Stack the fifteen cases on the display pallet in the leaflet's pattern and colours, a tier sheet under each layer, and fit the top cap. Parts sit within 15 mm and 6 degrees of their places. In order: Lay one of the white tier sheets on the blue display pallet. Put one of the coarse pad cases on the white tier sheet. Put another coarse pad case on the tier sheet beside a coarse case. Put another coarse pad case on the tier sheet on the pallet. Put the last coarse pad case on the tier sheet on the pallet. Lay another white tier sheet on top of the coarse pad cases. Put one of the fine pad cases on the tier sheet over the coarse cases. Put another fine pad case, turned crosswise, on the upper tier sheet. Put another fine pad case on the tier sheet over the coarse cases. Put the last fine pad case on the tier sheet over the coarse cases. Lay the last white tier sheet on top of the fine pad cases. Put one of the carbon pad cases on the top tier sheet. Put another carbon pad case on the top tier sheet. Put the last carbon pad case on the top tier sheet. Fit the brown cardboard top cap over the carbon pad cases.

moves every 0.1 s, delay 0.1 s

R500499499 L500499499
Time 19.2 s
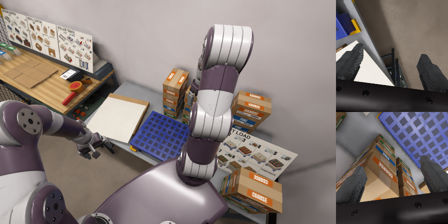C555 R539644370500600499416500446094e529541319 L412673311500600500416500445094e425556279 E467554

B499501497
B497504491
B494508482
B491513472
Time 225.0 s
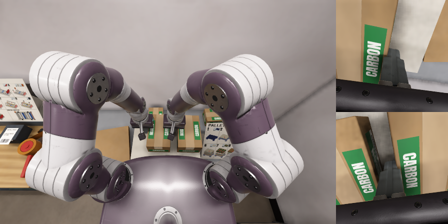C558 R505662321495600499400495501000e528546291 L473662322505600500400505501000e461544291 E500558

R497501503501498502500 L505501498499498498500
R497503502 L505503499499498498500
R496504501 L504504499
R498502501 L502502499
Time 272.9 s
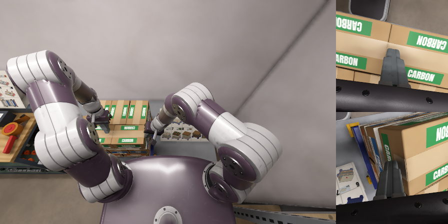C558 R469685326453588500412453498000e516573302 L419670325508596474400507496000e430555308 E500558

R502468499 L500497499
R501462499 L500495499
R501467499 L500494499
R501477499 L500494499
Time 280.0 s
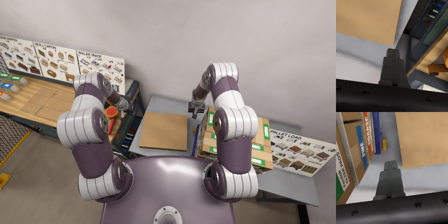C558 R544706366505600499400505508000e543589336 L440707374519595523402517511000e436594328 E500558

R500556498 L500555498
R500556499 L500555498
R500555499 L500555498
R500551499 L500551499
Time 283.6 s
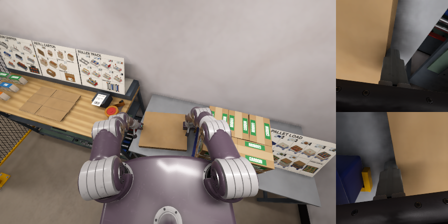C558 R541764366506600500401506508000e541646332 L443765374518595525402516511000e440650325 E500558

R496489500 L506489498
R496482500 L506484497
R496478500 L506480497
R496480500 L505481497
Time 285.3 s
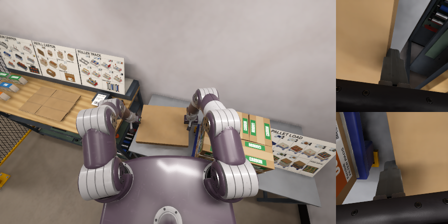C558 R541732366506600501401506508000e540608338 L443733374517595525402515511000e439613327 E500558

R496442500 L506444498
R497442499 L507444497
R498442499e500473493 L508443497e502448497
R501443497 L511444496
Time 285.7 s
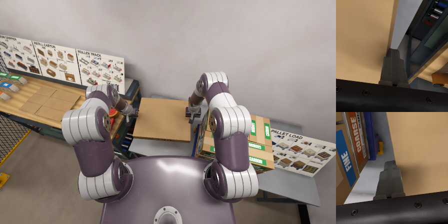C558 R541708366506600501401506508000e541586333 L443708374517595525402515511000e440590325 E500558

R505442495 L515444495499502497500
R508443494 L518445494499502496500
R509444493499501501500 L519445494499502496500
R509446493 L519446494
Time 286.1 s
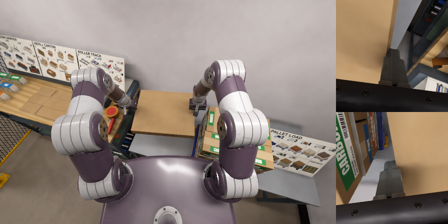C558 R545684364506600501401506508000e544567323 L447685372518595525402516512000e443570319 E500558

R511449492 L520450493499502496500
R517461488498501501500 L527462491499503495500
R526474483498502501500 L536475488499503495500
R536487479499503501500 L546488485499504495500
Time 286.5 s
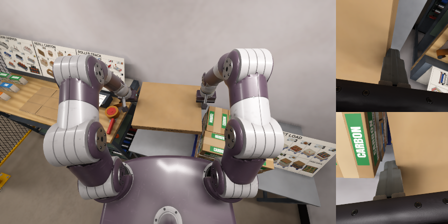C558 R553666360507600500401506510000e549555314 L455667370521595524403519514000e448558312 E500558

R544495475 L554495483499505494500
R548499473499503501500 L557498481499505493500
R548500472 L557499480499505493500
R547499472500503500500 L556499480499505493500
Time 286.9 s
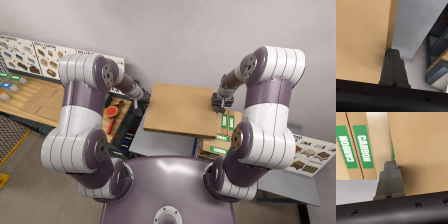C558 R573664350505600500401505513000e560552307 L476665363528594522405524519000e457556308 E500558

R546499472500503500500 L556499480498505493500
R547499472500503500500 L556498480498504493500
R547499472500503499500 L556499480498505494500
R547499472500503499500 L556499481499505494500
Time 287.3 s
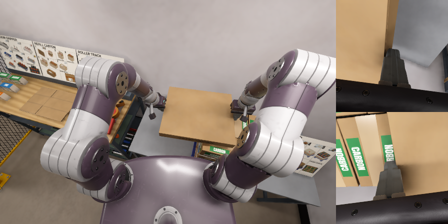C558 R595664339505600499402505517000e571552302 L498665356535592519408530524000e467557305 E500558

R547499473500503500500 L555498481498505493500
R546499472500503500500 L555498481498505493500
R546500471500503500500 L555498480498505493500
R546500471500503500500 L555498480499504494500
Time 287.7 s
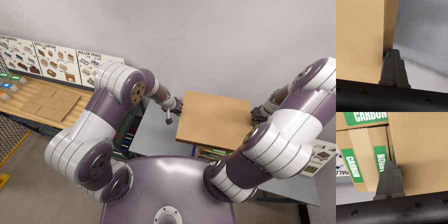C558 R616664328505600499402505521000e582554296 L521666349542590516411536529000e476560303 E500558

R546499472500503499500 L555498481499504494500
R543500474499503499500 L551498482498505494500
R537502477 L546499484498504494500
R526502482500502500500 L535501488499503495500
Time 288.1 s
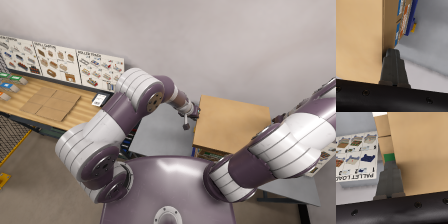C558 R634664318505600499403505525000e590557293 L540666343547587513415541533000e484562301 E500558

R515502487 L523501491499502496500
R505501493 L512499495
L505498497
R496500499
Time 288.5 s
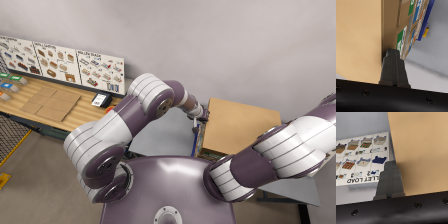C558 R644665313506600499404506526000e595560290 L550667339550586511417544534000e488565301 E500558

hold
hold
R497506498 L504504498500501499500
R498512498 L505510498
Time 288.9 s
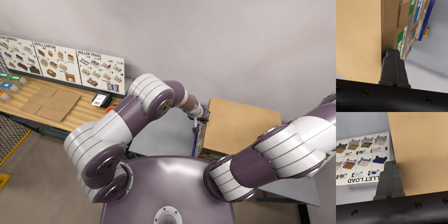C558 R644665313506600499404506526000e596560290 L550667339550586511417545534000e489566301 E500558

R497515499 L504513499
R496516499 L503514499
R495517499 L502515499
R495516498 L502514498
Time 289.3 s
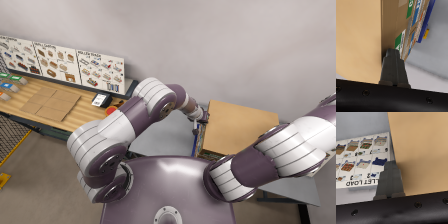C558 R645672313506600498404506526000e599565292 L551673340551586510417544535000e490571302 E500558

R494517499 L501518497499501499500
R494517499 L501521496
R494516499 L502520496
R495513499500500501500 L502517496
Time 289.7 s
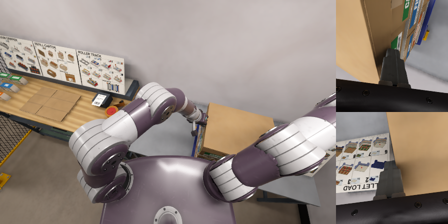C558 R645679313506600499404506527000e602569293 L551679340552585510418546535000e491577303 E500558

R497508499 L501513497
R498504499 L499509498
R501501498 L497503500
R502496498 L494497500
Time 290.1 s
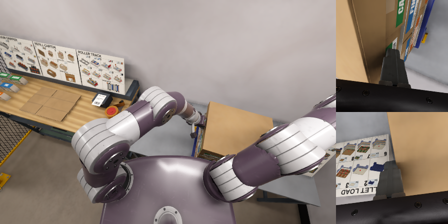C558 R645682312505600498404506527000e603570293 L551683340551585509418545535000e490579303 E500558

R501487498 L494489499
R500477498 L496478499
R500466498 L498466500
R500460498499499500540 L498460497499499501540
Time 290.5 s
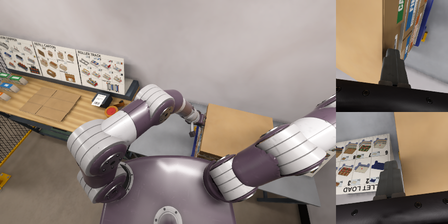C558 R646675312506600499404506527000e600565291 L549677340552585509418546535000e488572302 E500558

R501466497495495502540 L496466481495495502540
R503475496491491503540 L495475464491491502540
R503480495489489503540 L496479456489489502540
R503481495489489502539 L497481456489489502540
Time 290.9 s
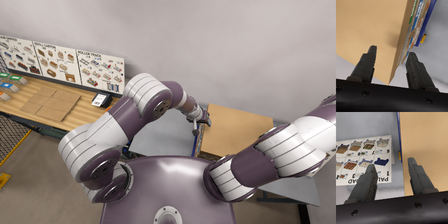C558 R647662311504599490402505517070e598561292 L548663330549587507415547523067e487559294 E500558

R501485496491491501500 L497486465491492501513
R499490498494494500500 L497491477494495501500
R499495499 L498495488496497501500
hold
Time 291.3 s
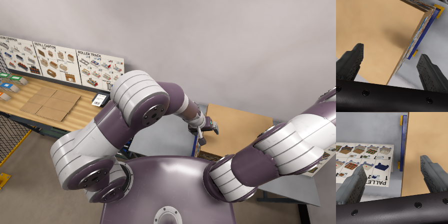C558 R648656310504598480400506505094e597560294 L547658317547588503412547508094e486553289 E500558

hold
R499499499
hold
hold
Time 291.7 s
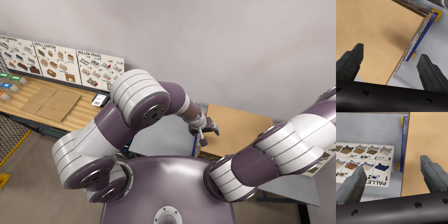C558 R648656310504598479400506505094e596560293 L547658317547588502412547507094e486553289 E500558

R497499499 L497500499
R497499499 L497500499
hold
hold
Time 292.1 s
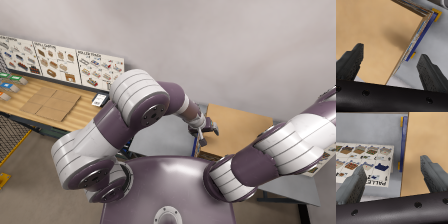C558 R648656310504598479400506505094e596560293 L547658317547588502412547507094e485553289 E500558

hold
hold
hold
hold
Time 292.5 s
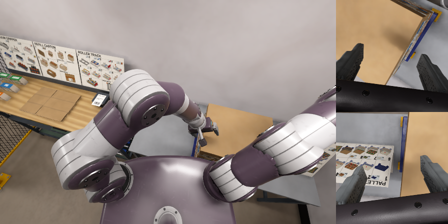C558 R648656310504598479400506505094e596560293 L547658317547588502412547507094e485553289 E500558

hold
hold
hold
hold
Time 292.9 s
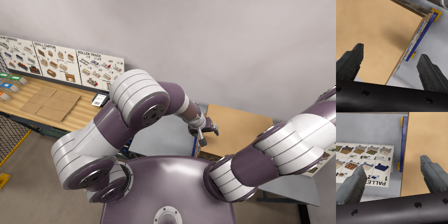C558 R648656310504598479400506505094e596560293 L547658317547588502412547507094e485553289 E500558

done
